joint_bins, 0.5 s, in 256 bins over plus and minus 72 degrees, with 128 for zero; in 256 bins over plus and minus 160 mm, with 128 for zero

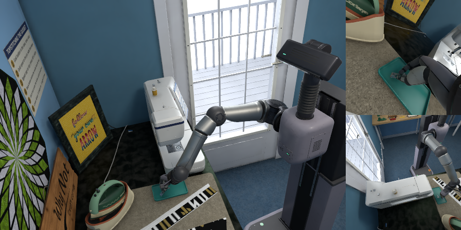R joints 105 11 24 66 95 56 -36, 634 -217 49, 27 4 -96, 10 -100 -2, 0, tips 13 36 104, 14 51 105, 6 37 54, -8 36 48. Torso joints 726. Base. Camera 837 703 1127, -26 -78 -57, -92 37 -10

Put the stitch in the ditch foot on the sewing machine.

117 124 130 112 135 137 131 1 128 129 128 128 127 127 128 128 127 128 128 127 128 128 128 128
